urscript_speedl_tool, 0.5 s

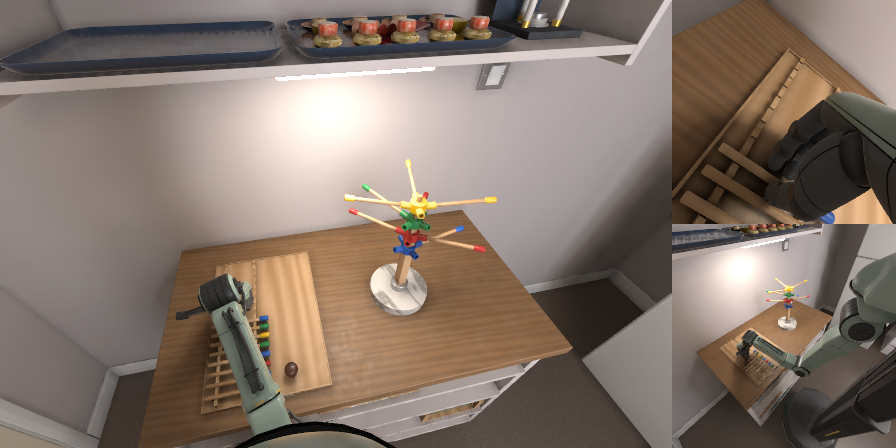R -285 788 438, 3 99 -16, -20 16 97, 13, tips 20 40 149, 31 72 150, 8 72 150, -13 48 80. Base. Head -11 43. Camera 821, 0 68 73, 100 0 0

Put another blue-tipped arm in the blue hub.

speedl(in_tool([0.000, 0.002, 0.013, 0.00, 0.00, 0.00]), a=5)
rq_move(227)
set_thumb([0.000, 0.000, 0.000])
set_index([0.000, 0.000, 0.000])
set_middle([0.000, 0.000, 0.000])
set_ring([0.000, 0.000, 0.000])
set_base([0.000, 0.000, 0.000])
set_head([0.00, 0.00])
